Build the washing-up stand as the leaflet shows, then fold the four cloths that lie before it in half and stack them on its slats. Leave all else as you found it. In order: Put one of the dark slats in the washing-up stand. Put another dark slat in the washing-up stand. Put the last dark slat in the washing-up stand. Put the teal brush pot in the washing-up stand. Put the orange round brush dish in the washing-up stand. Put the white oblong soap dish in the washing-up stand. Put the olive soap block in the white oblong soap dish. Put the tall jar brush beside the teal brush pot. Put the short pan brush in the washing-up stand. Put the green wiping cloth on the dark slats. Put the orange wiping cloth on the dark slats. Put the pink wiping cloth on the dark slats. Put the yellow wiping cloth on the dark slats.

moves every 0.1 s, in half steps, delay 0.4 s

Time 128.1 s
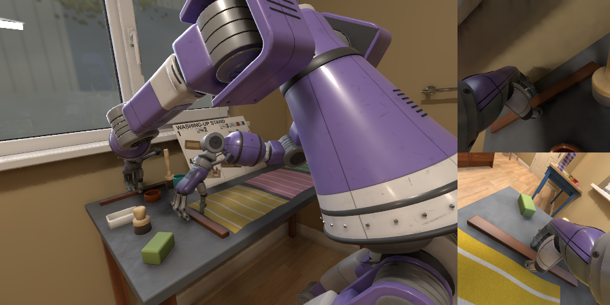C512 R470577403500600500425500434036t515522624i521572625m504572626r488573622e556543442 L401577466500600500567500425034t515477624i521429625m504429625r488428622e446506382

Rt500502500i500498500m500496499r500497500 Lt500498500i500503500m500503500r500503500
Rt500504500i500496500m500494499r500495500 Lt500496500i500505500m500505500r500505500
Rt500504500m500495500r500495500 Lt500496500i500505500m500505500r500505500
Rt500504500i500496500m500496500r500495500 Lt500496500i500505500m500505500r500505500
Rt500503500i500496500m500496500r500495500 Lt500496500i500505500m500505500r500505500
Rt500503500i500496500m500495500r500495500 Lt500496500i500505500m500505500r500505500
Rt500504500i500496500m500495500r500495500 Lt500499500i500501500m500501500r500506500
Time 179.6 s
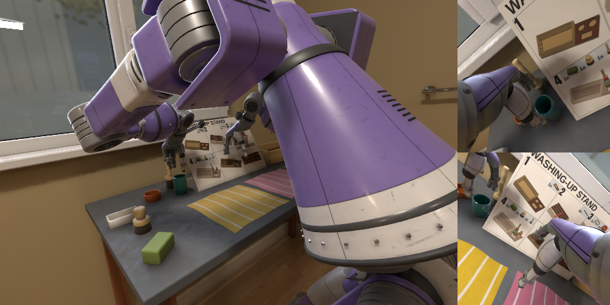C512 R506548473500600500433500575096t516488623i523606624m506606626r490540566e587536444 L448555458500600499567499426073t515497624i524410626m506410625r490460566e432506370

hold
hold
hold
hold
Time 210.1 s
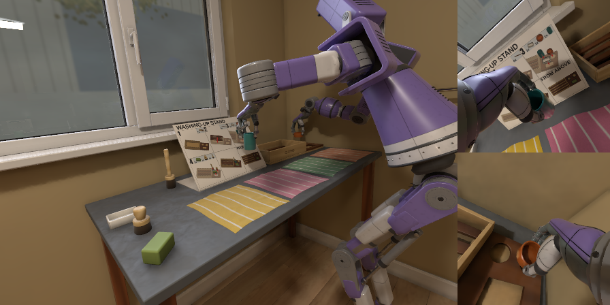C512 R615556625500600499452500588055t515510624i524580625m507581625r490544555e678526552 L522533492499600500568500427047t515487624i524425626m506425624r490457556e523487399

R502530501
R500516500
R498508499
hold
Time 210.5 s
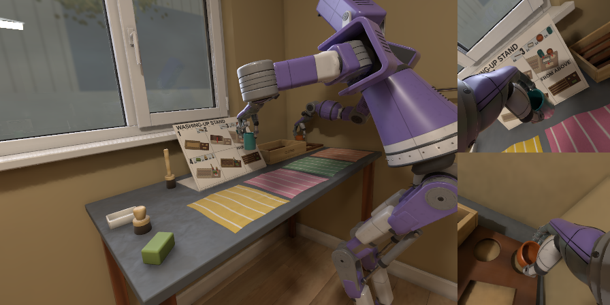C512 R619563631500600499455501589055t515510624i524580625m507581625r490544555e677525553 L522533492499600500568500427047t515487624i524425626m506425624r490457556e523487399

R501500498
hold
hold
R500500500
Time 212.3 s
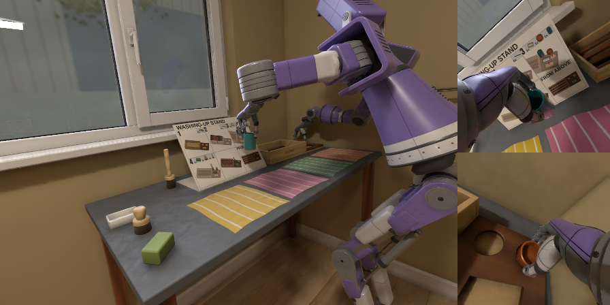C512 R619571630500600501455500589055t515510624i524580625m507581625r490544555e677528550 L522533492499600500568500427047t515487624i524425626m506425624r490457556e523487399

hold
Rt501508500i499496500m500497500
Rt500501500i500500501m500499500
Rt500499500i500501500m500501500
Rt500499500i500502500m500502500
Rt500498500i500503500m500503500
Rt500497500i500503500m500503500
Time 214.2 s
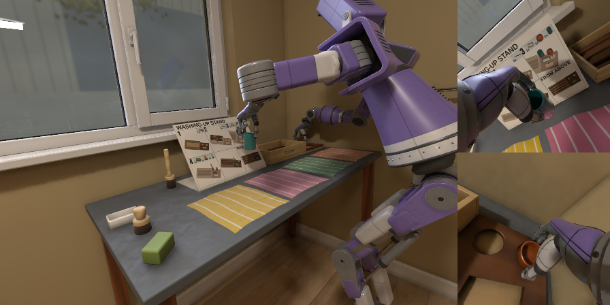C512 R619571630501600501455500589070t515504625i524591626m507589625r490541564e677528550 L522533491499600500568500427047t515487624i524425626m506425624r490457556e523487399

R500498500t500495499
R500498500t500501500
hold
hold
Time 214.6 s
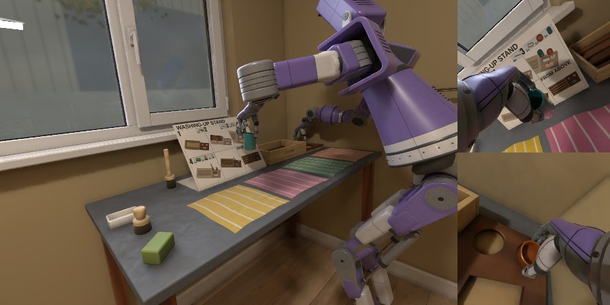C512 R619571630501600500455500589070t515505625i524590625m507590625r490540565e677528550 L522533492499600500568500427047t515487624i524425626m506425624r490457556e523487399

R500492500
R500484500
R500470500
R499458498498500501500
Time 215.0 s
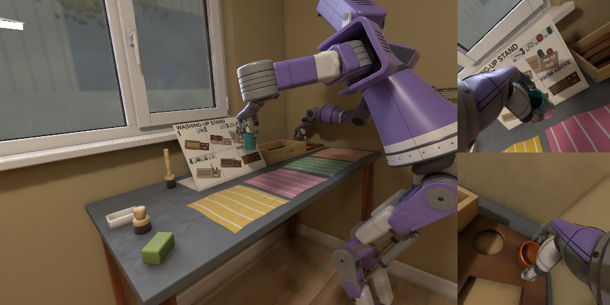C512 R619571631501600501455500589075t515501624i524591625m507591625r490540566e677528550 L522533492499600500568500427047t515487624i524425626m506425624r490457556e523487399

R494446492498498501500
R491444481
R485454465500496500500
R477468448500494500500
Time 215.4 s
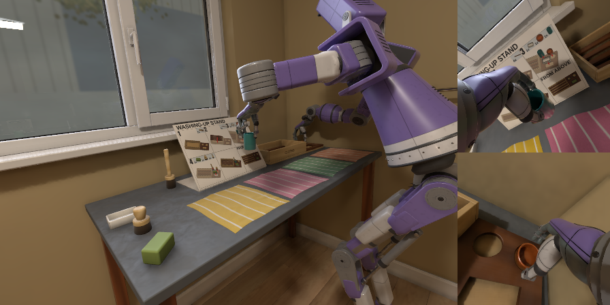C512 R619566630500600501455500589074t515502624i524591625m507591625r490540566e677527551 L522533492499600500568500427047t515487624i524425626m506425624r490457556e523487399

R471482438498492499500
R466486433498490499500
R467488431498490499500
R467488429500490500500
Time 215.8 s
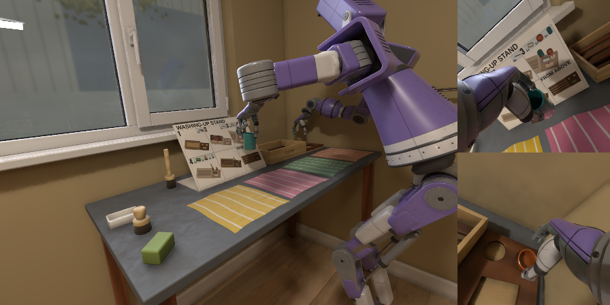C512 R616556625500600500453500588074t515502624i524591625m507591625r490540566e679526552 L522533492499600500568500427047t515487624i524425626m506425624r490457556e523487399

R467490429500490500500
R465490429498490499500
R466490427498490499500
R469492430500492500500
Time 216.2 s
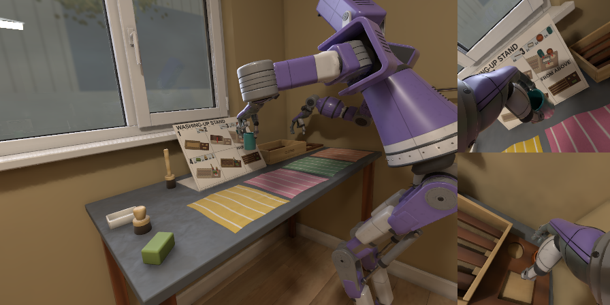C512 R610552610500600500447500585074t515502624i524591625m507591625r490540566e680528549 L522533492500600500568500427047t515487624i524425626m506425624r490457556e523487399

R472496428499494502500
R472500426498494501500
R472502426498496499500
R474504427498496499500
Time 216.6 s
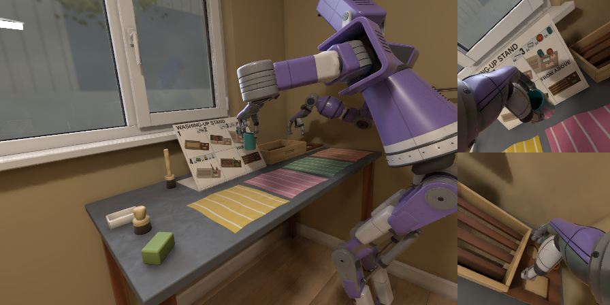C512 R603550597500600500441500581074t515502624i524591625m507591625r490540566e679532546 L522533492499600500568500427047t515487624i524425626m506425624r490457556e523487399

R475504425500496500500
R474504427500496500500
R472504426498496499500
R474504427498496499500
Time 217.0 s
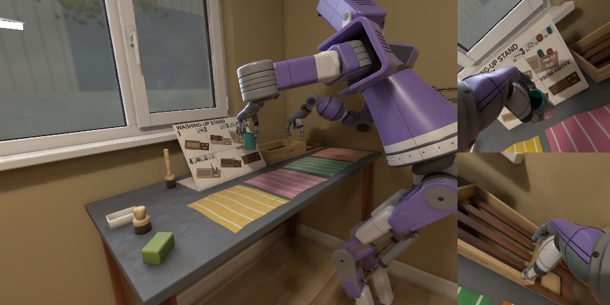C512 R596550579500600500438500579074t515502624i524591625m507591625r490540566e677535543 L522533492499600500568500427047t515487624i524425626m506425624r490457556e523487399

R473504424500494500500
R474504427
R477504438500496500500
R483502454
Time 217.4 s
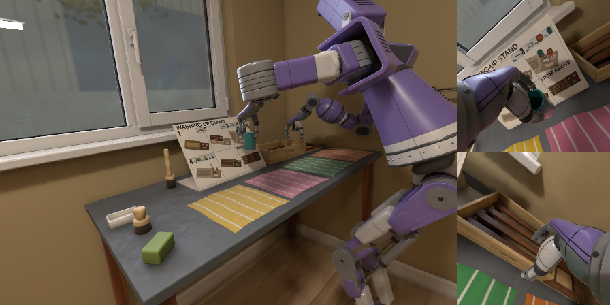C512 R590551563500600500436500577074t515502624i524591625m507591625r490540566e672540538 L522533492499600500568500427047t515487624i524425626m506425624r490457556e523487399

R490502468
R493500479
hold
R499500498 Lt500484498m501507499
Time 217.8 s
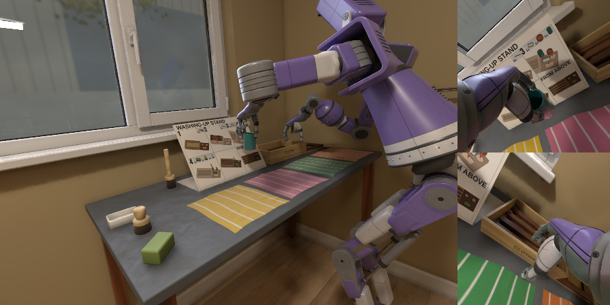C512 R585552548499600500434500575074t515502624i524591625m507591625r490540566e666543533 L522533491499600500568500427047t515487624i524425626m506425624r490457556e523487399

hold
hold
B500500499
B499500493
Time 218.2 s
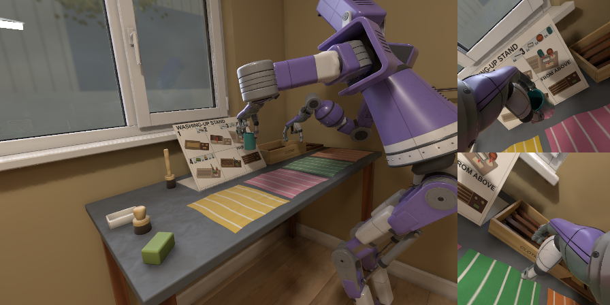C512 R584552545499600500433500575074t515502624i524591625m507591625r490540566e664544531 L522533492499600500568500427047t515487624i524425626m506425624r490457556e523487399

B498499482
B498498468
B497497455
B495497444
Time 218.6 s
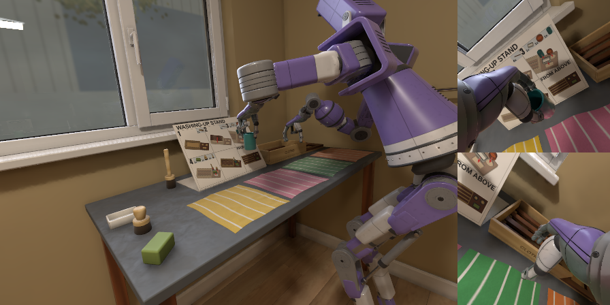C512 R584552545499600500434500575074t515502624i524591625m507591625r490540566e664544531 L522533492499600500568500427047t514487624i524425626m507424625r490457556e523487399

B494497437
B494496431
Lt502484498 B494496426
B494496424
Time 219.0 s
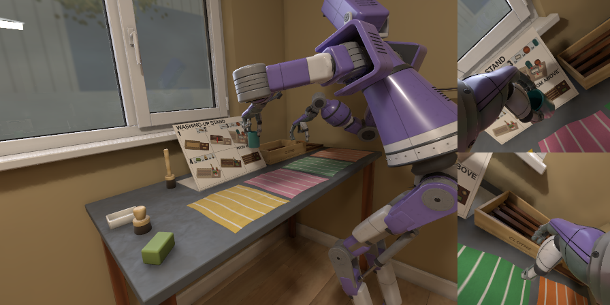C512 R597552550499600500442500582074t515502624i524591625m507591625r490540566e672544529 L529533505500600500560500420047t514487624i524425626m507424625r490457556e520487409

B494496427
B495496431
B495497438
B496497446
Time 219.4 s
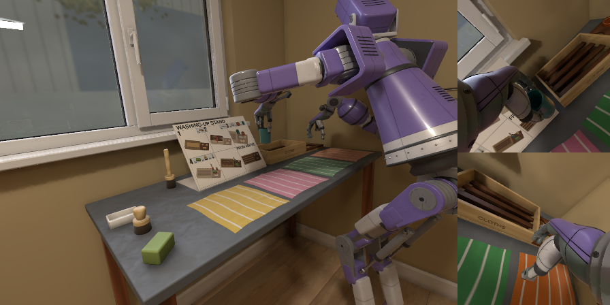C512 R622552557499600500461500592074t515502624i524591625m507591625r490540566e691544520 L546533526500600500541500409047t515487624i524425626m507424625r490457556e518487434

B496498457
B497498469
B499499481
hold
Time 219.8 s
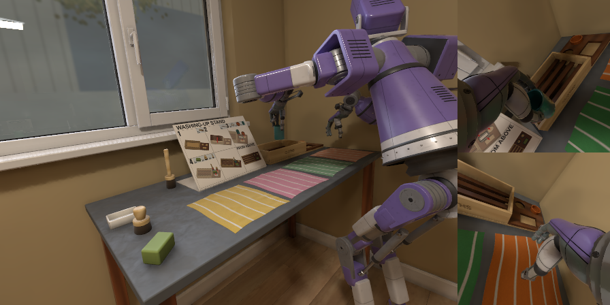C512 R647552558499600500480500598074t515502624i524591625m507591625r490540566e708544507 L567533543500600500522500402047t515487624i524425626m507424625r490457556e521487460

hold
hold
hold
Lt503484498
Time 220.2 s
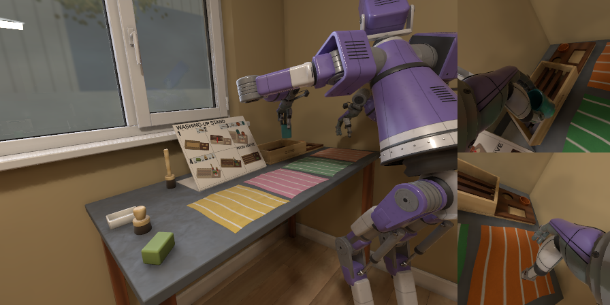C512 R658552556499600500488500599074t515502624i524591625m507591625r490540566e715544500 L576533549499600500514500401047t515487624i524425626m507424625r490457556e524487472

hold
hold
E506500
E527500
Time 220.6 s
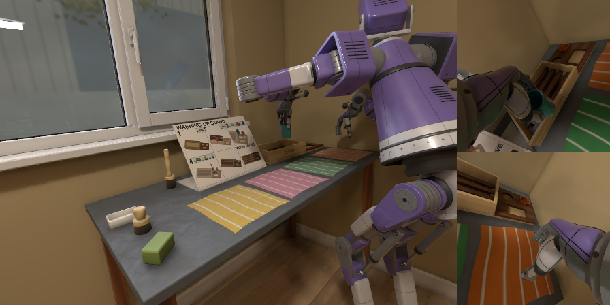C512 R657552557499600500488500599074t515502624i524591625m507591625r490540566e715544500 L576533549500600500514500401047t515487624i524425626m507424625r490457556e524487472

Lt500484498 E558500
E589500
E606500
E605500
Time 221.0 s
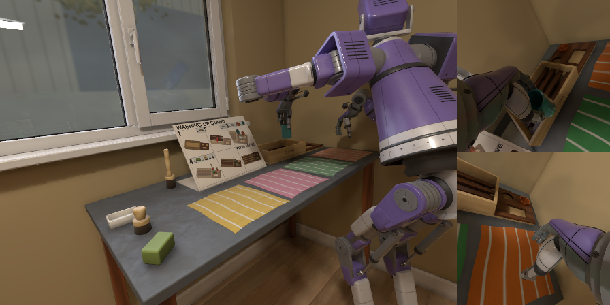C512 R657552557499600500488500599074t515502624i524591625m507591625r490540566e715544500 L576533549500600500514500401047t517487624i524425626m507425625r490457556e524487472

E581500
E548500
hold
hold
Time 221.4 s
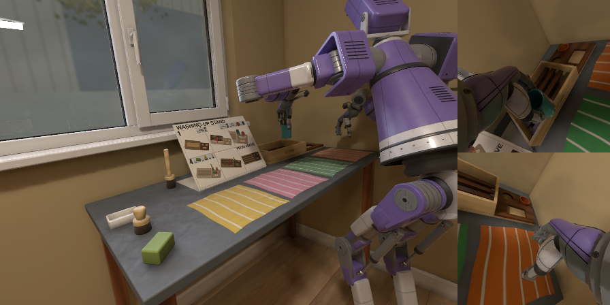C512 R657552557499600500488500599074t515502624i524591625m507591625r490540566e715544500 L576533549500600500514500401047t516487624i524425626m507425625r490457556e524487472

hold
hold
hold
hold
